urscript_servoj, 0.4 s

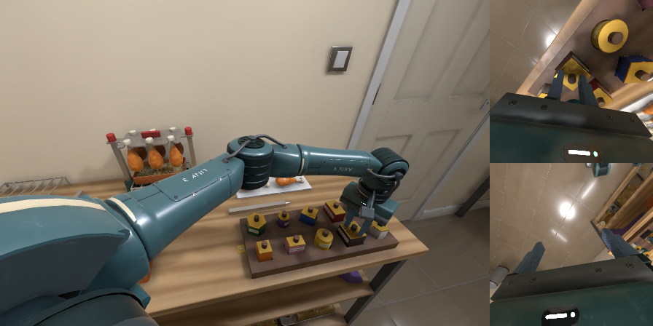R joints 143 81 -111 112 -70 116 -146, 330 -399 331, 0 0 -100, 0 100 0, 110. L joints 83 1 -92 53 -94 84 -143, 556 -9 76, 0 -1 -100, 26 97 0, 28. Torso joints 338. Base. Head 34 34. Camera 102 50 524, 68 47 -57, 56 -83 0
servoj([2.4934, 1.4114, -1.9422, 1.9465, -1.2236, 2.0166, -2.5533]) # right
rq_move(0) # right
servoj([1.4536, 0.0214, -1.6117, 0.9289, -1.6359, 1.4617, -2.4886]) # left
rq_move(191) # left
set_torso([0.338])
set_base([0.000, 0.000, 0.0000])
set_head([0.5993, 0.6018])

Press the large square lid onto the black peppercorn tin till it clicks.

servoj([1.4747, 0.0269, -1.6024, 0.9406, -1.6257, 1.4829, -2.4796]) # left
rq_move(189) # left
set_base([0.000, 0.000, -0.0002])
